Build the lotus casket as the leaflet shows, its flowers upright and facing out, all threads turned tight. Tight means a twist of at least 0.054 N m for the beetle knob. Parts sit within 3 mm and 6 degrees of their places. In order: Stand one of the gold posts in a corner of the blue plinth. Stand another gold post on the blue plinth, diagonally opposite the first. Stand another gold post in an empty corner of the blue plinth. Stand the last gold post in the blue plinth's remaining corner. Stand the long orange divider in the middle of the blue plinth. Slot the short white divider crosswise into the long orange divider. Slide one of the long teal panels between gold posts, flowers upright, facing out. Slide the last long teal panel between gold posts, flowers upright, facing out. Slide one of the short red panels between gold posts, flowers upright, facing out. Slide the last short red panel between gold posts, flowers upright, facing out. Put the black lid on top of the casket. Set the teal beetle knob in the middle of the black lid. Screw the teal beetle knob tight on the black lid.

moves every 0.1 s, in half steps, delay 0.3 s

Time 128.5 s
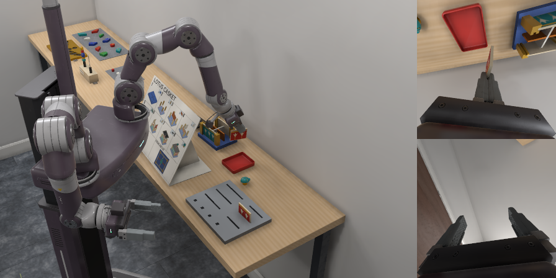C534 R461745507599508491510494599094e403672510 L529781682543584532472478594004e480668658

L460506577505470502500
L472514550505480502500
L485522524503490501500
L493516510
hold
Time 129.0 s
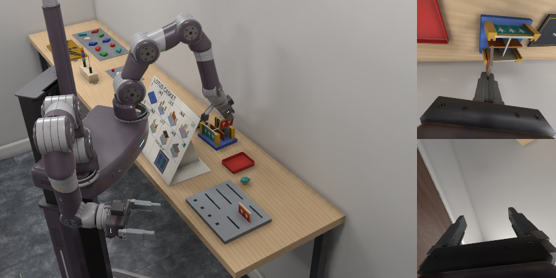C534 R461744508599508491510495599094e403672510 L518782705530583547447473580004e479668669

hold
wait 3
L499500498
hold
hold
L498498501
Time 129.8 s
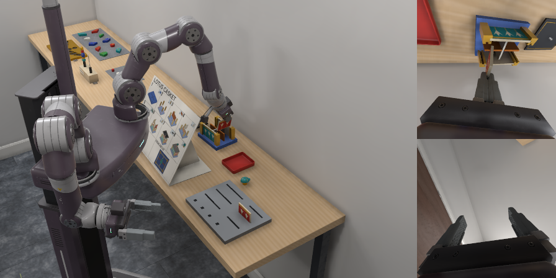C534 R461744508599508491510495599094e403672510 L517785707528583548445473579004e481671671

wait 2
L500504496
L502508490
L502506490
L502504495
hold
L500502500
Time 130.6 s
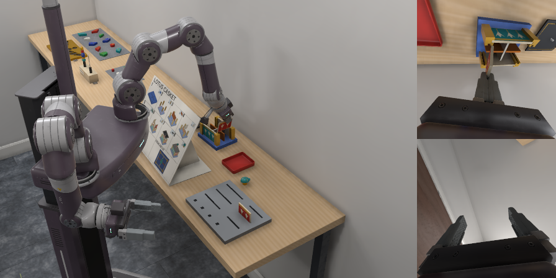C534 R461744508599508491510495599094e403672510 L517786706528583548445473579004e482672670

L499502498
L501502497
L501502497500500500500
L501502497497500499500
L499502503488500492500
